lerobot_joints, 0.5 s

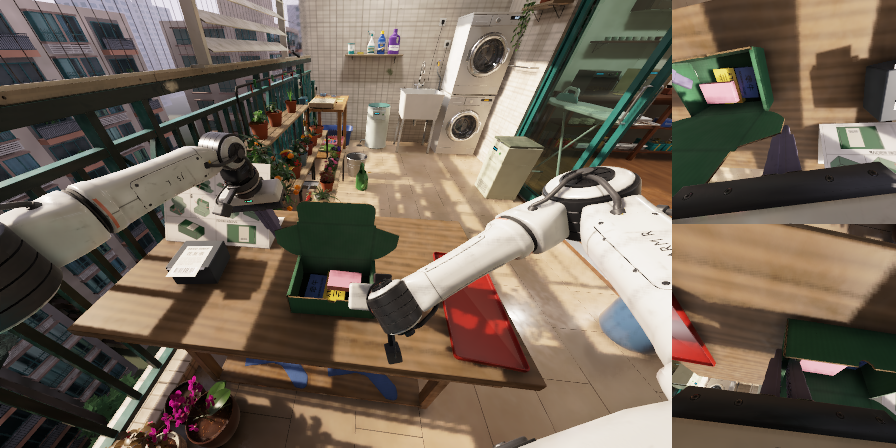R joints 90 42 -121 130 -147 87 -57, 451 -227 870, 59 -25 -77, 39 92 0, 9. L joints 91 2 -88 45 -87 74 -159, 639 -21 972, 18 -25 -95, 38 91 -17, 0. Torso joints 380. Base. Head -18 38. Camera 150 -26 1362, 75 -24 -62, -31 -95 0
{"right_j1.pos": 89.9, "right_j2.pos": 42.0, "right_j3.pos": -121.1, "right_j4.pos": 129.7, "right_j5.pos": -146.9, "right_j6.pos": 86.9, "right_j7.pos": -56.6, "right_grip.pos": 7, "left_j1.pos": 90.6, "left_j2.pos": 2.3, "left_j3.pos": -88.4, "left_j4.pos": 45.4, "left_j5.pos": -87.3, "left_j6.pos": 74.0, "left_j7.pos": -158.8, "left_grip.pos": 0, "t1.pos": 379.6, "forward.pos": 0.0, "left.pos": 0.0, "turn_left.pos": 0.0, "pan.pos": -18.0, "tilt.pos": 38.1}

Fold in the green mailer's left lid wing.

{"right_j1.pos": 88.5, "right_j2.pos": 41.5, "right_j3.pos": -122.0, "right_j4.pos": 128.7, "right_j5.pos": -148.4, "right_j6.pos": 86.1, "right_j7.pos": -55.7, "right_grip.pos": 0, "left_j1.pos": 90.0, "left_j2.pos": 11.0, "left_j3.pos": -91.7, "left_j4.pos": 74.4, "left_j5.pos": -94.9, "left_j6.pos": 67.8, "left_j7.pos": -136.3, "left_grip.pos": 0, "t1.pos": 378.6, "forward.pos": 0.0, "left.pos": 0.0, "turn_left.pos": 0.0, "pan.pos": -17.9, "tilt.pos": 38.0}
